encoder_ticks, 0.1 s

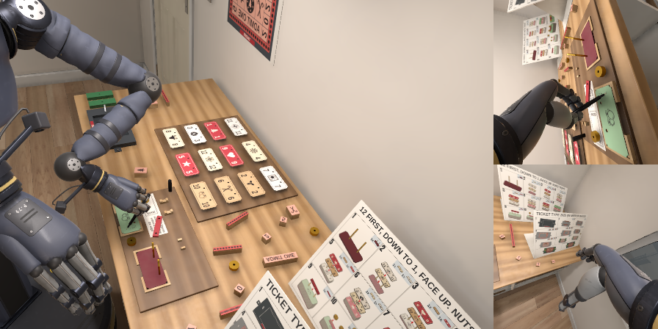R joints 72 44 -49 108 54 -97 47, 572 -214 407, 0 0 -100, 100 0 0, 96, tips 15 -12 123, 21 106 124, 4 106 125, -13 107 122, -28 104 102. L joints 46 36 -106 120 -6 -107 69, 373 192 68, 14 63 -77, -98 22 0, 5, tips 15 -37 124, 24 -57 126, 6 -57 125, -9 -40 59, -20 -38 57. Torso joints 791. Base. Camera 880 -425 882, -24 73 -64, 92 39 10
2862,2554,1494,3281,2668,939,2587,96,15,-12,123,21,106,124,4,106,125,-13,107,122,-28,104,102,2575,2452,839,3411,1978,828,2828,5,15,-37,124,24,-57,126,6,-57,125,-9,-40,59,-20,-38,57,791,0,0,2048

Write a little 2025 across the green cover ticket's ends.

2862,2554,1494,3281,2668,939,2587,96,15,-12,123,21,106,124,4,106,125,-13,107,122,-28,104,102,2573,2455,838,3414,1975,827,2829,0,17,-57,116,22,-47,122,5,-46,120,-10,-40,59,-20,-38,57,791,0,0,2048
